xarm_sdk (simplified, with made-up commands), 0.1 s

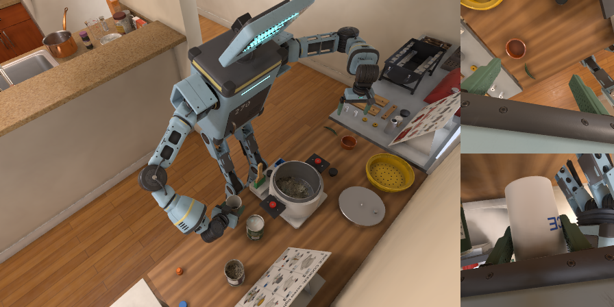R 323 -320 99, -29 83 -47, -94 -34 -2, 66. L 441 319 310, 0 0 -100, -71 -71 0, 107. Base. Camera 782 -664 1209, -49 37 -79, 67 74 -7
right.set_servo_cartesian([322.9, -319.9, 99.0, -178.1, 61.9, -68.3])
right.set_gripper_position(512)
left.set_servo_cartesian([440.6, 318.7, 310.5, -180.0, -0.2, -44.9])
left.set_gripper_position(824)
base.move(0.0, 0.0, 0.0)

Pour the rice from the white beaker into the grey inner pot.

right.set_servo_cartesian([320.3, -321.2, 72.3, -179.1, 60.7, -69.2])
right.set_gripper_position(489)
left.set_servo_cartesian([440.6, 318.9, 311.1, -179.9, -0.3, -44.9])
base.move(-0.1, -0.2, 0.0)
